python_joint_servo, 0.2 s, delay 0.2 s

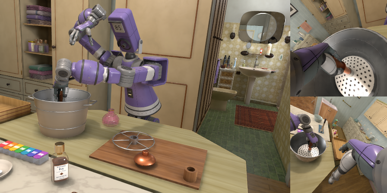R joints 158 42 -75 112 -75 116 -95, 345 -136 445, 0 0 -100, 97 -25 0, 96, tips 15 -12 123, 21 106 124, 4 106 125, -13 107 122. L joints 109 15 -79 50 118 -87 -73, 561 10 151, -1 0 -100, 33 94 -1, 23, tips 14 -27 124, 21 -64 126, 4 -65 125, -12 -59 122. Torso joints 474. Base. Camera 1160 1014 505, -76 -60 -25, -63 77 9
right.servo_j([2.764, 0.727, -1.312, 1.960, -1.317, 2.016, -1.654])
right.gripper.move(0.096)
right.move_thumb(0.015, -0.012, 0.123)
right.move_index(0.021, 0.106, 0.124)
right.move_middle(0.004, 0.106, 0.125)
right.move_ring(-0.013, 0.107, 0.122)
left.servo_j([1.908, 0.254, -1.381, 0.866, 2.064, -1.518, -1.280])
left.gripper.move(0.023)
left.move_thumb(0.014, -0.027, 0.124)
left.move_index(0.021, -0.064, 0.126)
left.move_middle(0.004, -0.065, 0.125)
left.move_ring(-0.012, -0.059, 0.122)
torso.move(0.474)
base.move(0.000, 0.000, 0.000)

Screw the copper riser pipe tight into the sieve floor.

right.servo_j([2.757, 0.728, -1.316, 1.967, -1.319, 2.011, -1.650])
left.servo_j([1.947, 0.397, -1.442, 1.148, 2.008, -1.272, -0.873])
left.gripper.move(0.033)
left.move_thumb(0.014, -0.021, 0.124)
left.move_index(0.021, -0.072, 0.126)
left.move_middle(0.004, -0.072, 0.125)
left.move_ring(-0.012, -0.067, 0.122)
torso.move(0.476)
